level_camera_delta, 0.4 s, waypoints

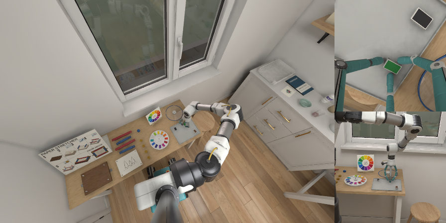R 174 1223 490, 0 100 0, -46 0 89, 34, tips 0 -23 199, 20 12 200, -20 12 199. Base. Camera 1994, 0 89 46, 100 0 0

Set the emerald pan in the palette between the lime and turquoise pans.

R500502500500500500492t500505500i496497500m504498500 B500500500
